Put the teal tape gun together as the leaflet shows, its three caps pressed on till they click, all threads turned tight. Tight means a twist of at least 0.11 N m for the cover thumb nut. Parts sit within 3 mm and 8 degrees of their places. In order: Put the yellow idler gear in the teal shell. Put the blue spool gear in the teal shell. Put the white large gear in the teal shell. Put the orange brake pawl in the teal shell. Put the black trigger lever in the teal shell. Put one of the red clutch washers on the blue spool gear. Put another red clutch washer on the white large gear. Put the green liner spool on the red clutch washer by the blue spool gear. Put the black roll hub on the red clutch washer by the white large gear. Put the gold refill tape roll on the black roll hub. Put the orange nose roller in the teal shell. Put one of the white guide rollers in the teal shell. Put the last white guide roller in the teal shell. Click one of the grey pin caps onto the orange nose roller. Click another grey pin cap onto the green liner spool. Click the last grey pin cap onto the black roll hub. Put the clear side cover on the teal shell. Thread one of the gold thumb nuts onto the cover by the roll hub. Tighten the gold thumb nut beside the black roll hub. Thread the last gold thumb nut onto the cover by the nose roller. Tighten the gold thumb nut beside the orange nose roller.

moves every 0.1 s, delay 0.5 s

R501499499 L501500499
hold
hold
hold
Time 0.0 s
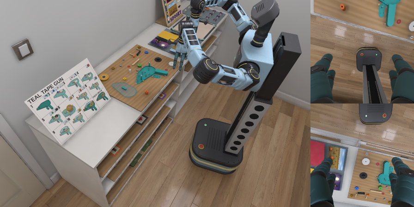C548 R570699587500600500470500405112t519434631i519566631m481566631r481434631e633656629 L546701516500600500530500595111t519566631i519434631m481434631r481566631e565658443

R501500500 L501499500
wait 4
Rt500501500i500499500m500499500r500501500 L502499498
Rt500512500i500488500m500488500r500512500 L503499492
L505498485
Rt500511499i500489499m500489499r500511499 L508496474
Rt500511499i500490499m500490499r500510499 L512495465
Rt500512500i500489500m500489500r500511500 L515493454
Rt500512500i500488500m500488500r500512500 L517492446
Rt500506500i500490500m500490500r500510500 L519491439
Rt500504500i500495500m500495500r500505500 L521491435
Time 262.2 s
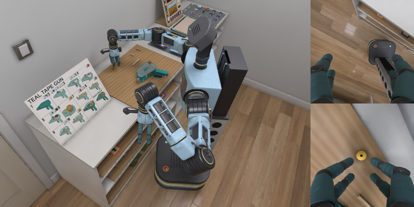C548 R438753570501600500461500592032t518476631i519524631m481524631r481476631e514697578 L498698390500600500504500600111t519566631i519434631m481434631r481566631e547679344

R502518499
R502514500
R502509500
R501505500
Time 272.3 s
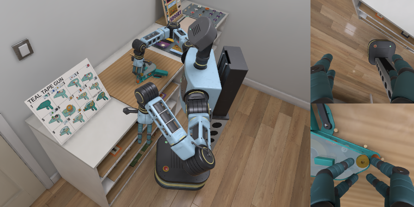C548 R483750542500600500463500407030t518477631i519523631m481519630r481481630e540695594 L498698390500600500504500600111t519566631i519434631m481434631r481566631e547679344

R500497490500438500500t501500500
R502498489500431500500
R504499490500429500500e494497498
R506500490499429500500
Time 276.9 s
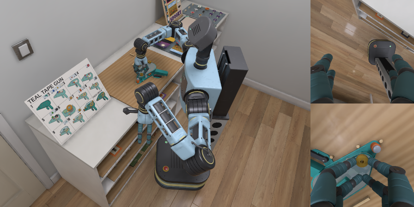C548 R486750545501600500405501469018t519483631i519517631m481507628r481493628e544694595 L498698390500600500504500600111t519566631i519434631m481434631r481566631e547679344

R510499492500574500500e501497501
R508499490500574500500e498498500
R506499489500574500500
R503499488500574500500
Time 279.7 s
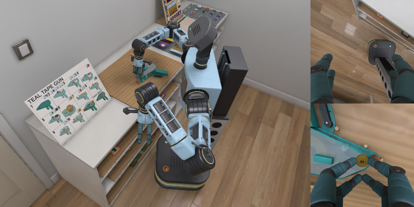C548 R483750542500600500464500407020t519482631i519518632m481507628r481492628e540695594 L498698390500600500504500600111t519566631i519434631m481434631r481566631e547679344

Rm500504501
R501499500
R500497498500487500500
R499496495500465500500r500499500
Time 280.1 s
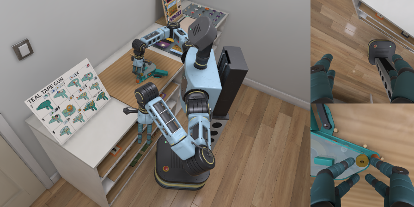C548 R483750542500600500463500407030t519477631i519523631m481517629r481483629e540695594 L498699390500600500504500600111t519566631i519434631m481434631r481566631e547679344

R500496491500445500500
R501498489500434500500
R504499489500430501500
R505499490500429501500
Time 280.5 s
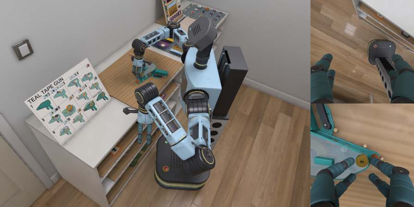C548 R483750542500600500463500407029t519478631i519523631m481522631r481479631e539695594 L498699390500600500504500600111t519566631i519434631m481434631r481566631e547679344

R508499491500428500500
R510500493500428500500e499496500
R511500494500428500500e502497501
R511499497500429500500e504497502
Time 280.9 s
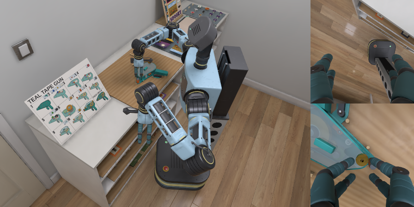C548 R483749539501600500523500403029t519478631i519523631m481522631r481478631e537696593 L498699390500600500504500600111t519566631i519434631m481434631r481566631e547679344

R512499499500429500500e507499503
R512500502500429500500e508498503
R512500504500428500500e510496504
R511500506500428500500
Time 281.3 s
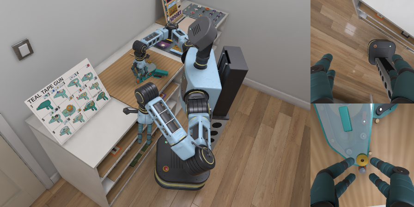C548 R485749536500600500588500452029t519478631i519523631m481522631r481478631e537695593 L498699390500600500504500600111t519566631i519434631m481434631r481566631e547679344

R510500507500428500500
R508499509500429500500
R506499510500429500500
R503499512500429499500
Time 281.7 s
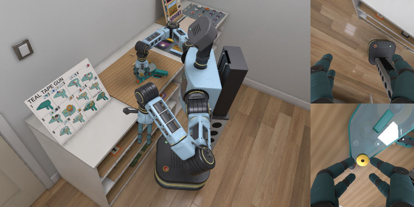C548 R489749536500600500595500532029t519478631i519523631m481522631r481478631e540694594 L498699390500600500504500600111t519566631i519434631m481434631r481566631e547679344

R501500512500428499500
R498500512500428500500
R496500510500428500500
R495500509500429500500
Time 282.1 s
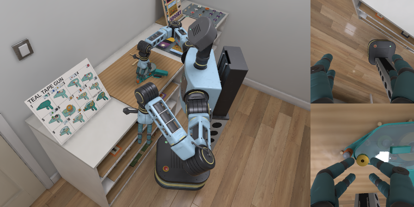C548 R492749538500600500540500592029t519478631i519523631m481522631r481478631e544693595 L498698390500600500504500600111t519566631i519434631m481434631r481566631e547679344

R493500508500429500500
R491501506500428500500
R490502504500428500500e494499499
R489502502500428500500
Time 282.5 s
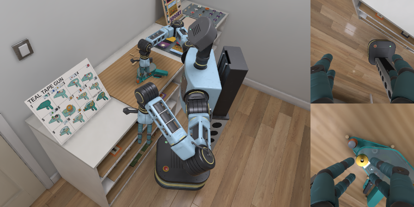C548 R492749542500600500459500591029t519478631i519523631m481522631r481478631e546693596 L498698390500600500504500600111t519566631i519434631m481434631r481566631e547679344

R491502500500441500500
R495501499500463500500
hold
hold
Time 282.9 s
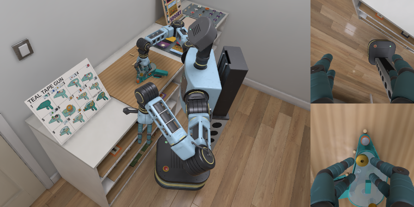C548 R489749545500600500405500531029t519478631i519523631m481522631r481478631e546693596 L498698390500600500504500600111t519566631i519434631m481434631r481566631e547679344

hold
hold
Rt500505500i500494500m500496500r500504500
hold
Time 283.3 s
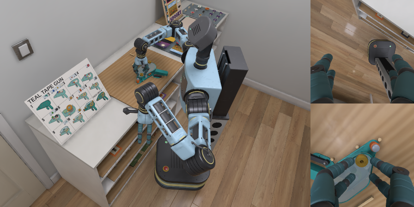C548 R486750545501600500404501471029t519478631i519523631m481522631r481478631e543693595 L498699390500600500504500600111t519566631i519434631m481434631r481566631e547679344

Rt500505500i500494500r500504500
Rt499500500i500495500m500496500r500504500
Rt500499500i500499500m500496501r500504501
Rt500503499i500495498m500498499r500502499
Rt500508498i500491497m500495498r500506498
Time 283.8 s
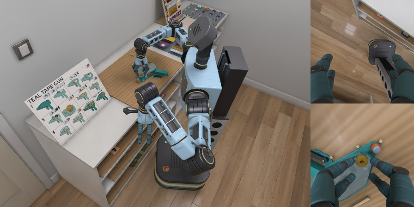C548 R486750545500600500405500469024t519480631i519521631m481520631r481479631e543693595 L498698390500600500504500600111t519566631i519434631m481434631r481566631e547679344

R501500501t500511497i500486495m500490496r500510496
Rr500509496
Rt500510496i500485494m500493497r500507497
R501500500500504500500t500510497
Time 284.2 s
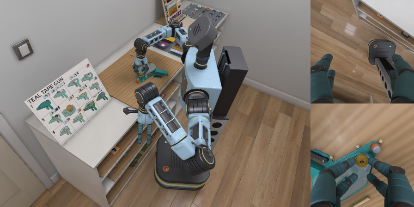C548 R486750545500600500405500469022t519480631i519518632m481516631r481484631e543693595 L498699390500600500504500600111t519566631i519434631m481434631r481566631e547679344

R505500501500524500500m500498499
R508500501500546500500t500509497
R511500500500564500500
R512500498500571500500
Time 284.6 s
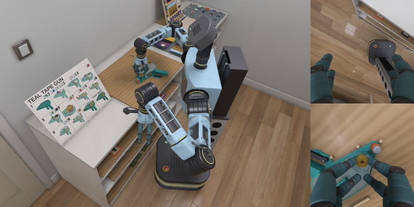C548 R486750545500600500405500469018t519483631i519517631m481508628r481492627e544693595 L498698390500600500504500600111t519566631i519434631m481434631r481566631e547679344

R511500496500573500500
R510500493500574500500
R509500492500574500500
R507500490500574500500
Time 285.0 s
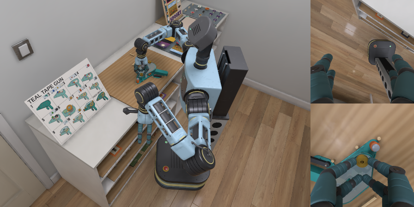C548 R488750545501600500400501500018t519483631i519517631m481507627r481493627e545693596 L498698390500600500504500600111t519566631i519434631m481434631r481566631e547679344

R505500489500574500500e494499499
R502500489500574500500
R500500489500574500500
R497500489500574500500
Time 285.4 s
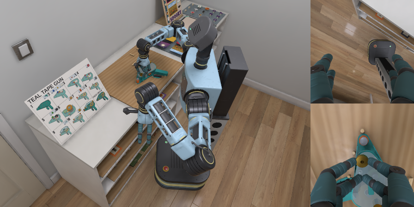C548 R491750543500600500434500575018t519483631i519517631m481507627r481493627e546693596 L498698390500600500504500600111t519566631i519434631m481434631r481566631e547679344

R495500490500574500500
R493500492500574500500
R492500494500574500500
R491500496500574500500
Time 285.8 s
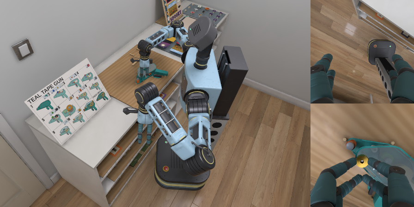C548 R492750540500600500513500599018t519483631i519517631m481507627r481493627e544693595 L498699390500600500504500600111t519566631i519434631m481434631r481566631e547679344

R490500498500574500500e490502496
R490500501500574500500e491500496
R490500503500574500500e494498498
R491500505500574500500
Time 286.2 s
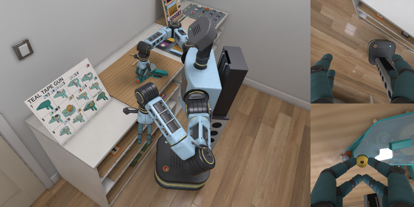C548 R490750537500600500584500555018t519483631i519517631m481507627r481493627e540695594 L498699390500600500504500600111t519566631i519434631m481434631r481566631e547679344

R492500507500574500500
R494500509500574500500
R496500510500574500500
R498500511500573500500
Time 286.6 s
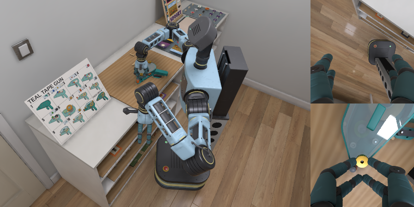C548 R486750536500600500596500473018t518483631i519517631m481507627r481493627e537695593 L498699390500600500504500600111t519566631i519434631m481434631r481566631e547679344

R500500510500564500500
R502500508500552500500t500507498i499489497m500499500r500501500
R502500505500533500500t500502499i500496499
R501500503500517500500t500499500i500501500m500501500r500499500
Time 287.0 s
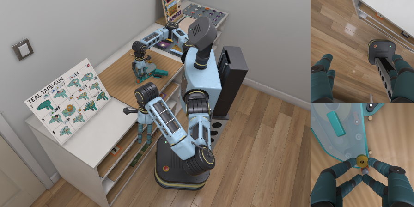C548 R484750538501600500542500409018t518483631i519517631m481507627r481493627e537696593 L498698390500600500504500600111t519566631i519434631m481434631r481566631e547679344

R501500501t500497500i500503500m500503500r500497500
Rt500495500i500505500m500505500r500495500
Rt500495500i500505500m500510502r500490502
Rt500498500i500503500m500510503r500489503
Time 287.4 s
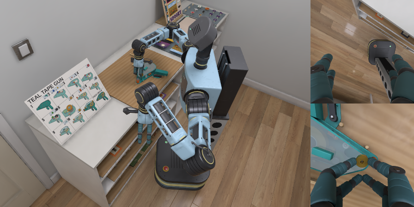C548 R483750542501600500473500404018t518483631i519517631m481507627r481493627e540696594 L498698390500600500504500600111t519566631i519434631m481434631r481566631e547679344

R501499500m500509503r500491503
Rm500506502r500494502
Rm500504501
R501498499500496500500
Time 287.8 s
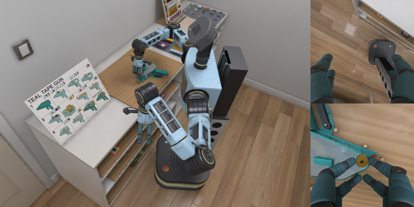C548 R483750542501600500464500407027t518478631i519521632m481511628r481489628e540696594 L498699390500600500504500600111t519566631i519434631m481434631r481566631e547679344

R500497496500477501500r500498500
R500496493500455501500
R501497490500438500500m500501500r500499500
R503498490500431500500e492497497
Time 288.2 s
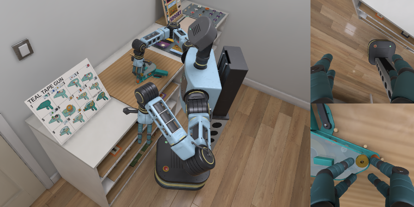C548 R483750542501600500464500407030t518477631i519523632m481520631r481479631e540696594 L498698390500600500504500600111t519566631i519434631m481434631r481566631e547679344

R505499490500429500500e494497498
R506499491500429500500
R508500492500429500500
R510500494500429500500
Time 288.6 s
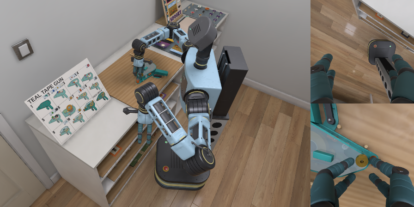C548 R483749541500600500494500400030t518477631i519523632m481522631r481478631e538696593 L498698390500600500504500600111t519566631i519434631m481434631r481566631e547679344

R512500496500428500500
R512499499500428500500
R512499501499428500500
R511499503499429500500
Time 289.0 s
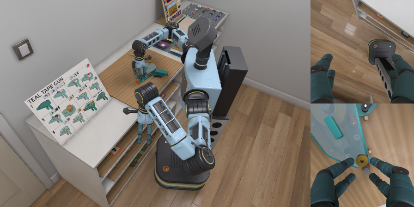C548 R484749537501600500569500427030t518477631i519523632m481522631r481478631e537695593 L498699390500600500504500600111t519566631i519434631m481434631r481566631e547679344

R511500505500429500500
R510500507500429500500
R508500509500428500500e511493504
R506500510500428500500
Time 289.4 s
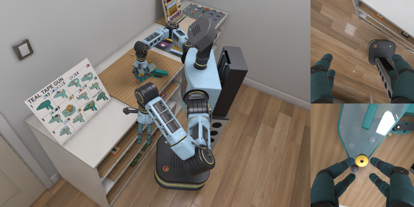C548 R488749536500600500600500502030t518477631i519523632m481523631r481478631e538695593 L498698390500600500504500600111t519566631i519434631m481434631r481566631e547679344

R504500511500428500500
R502500511499429500500
R499499511499429500500
R497499511500428500500
